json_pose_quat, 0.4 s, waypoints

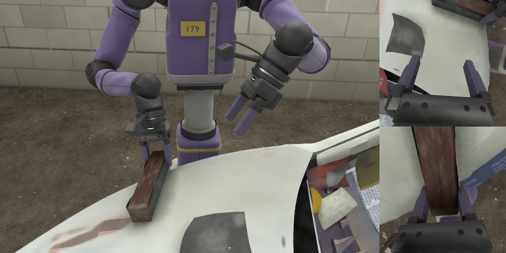R 340 -118 1011, 41 12 -90, -17 -97 -20, 40. L 433 39 1173, 18 -55 -82, -98 -5 -19, 68. Camera 999 -75 1514, -85 4 -53, 4 100 0
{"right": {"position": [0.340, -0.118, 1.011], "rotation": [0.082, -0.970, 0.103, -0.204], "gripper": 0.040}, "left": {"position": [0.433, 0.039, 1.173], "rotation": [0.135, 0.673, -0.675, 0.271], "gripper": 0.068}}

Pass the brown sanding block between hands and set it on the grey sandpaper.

{"right": {"position": [0.353, -0.126, 1.041], "rotation": [0.085, -0.973, 0.019, -0.214], "gripper": 0.000}, "left": {"position": [0.439, 0.033, 1.171], "rotation": [0.130, 0.665, -0.687, 0.263]}}
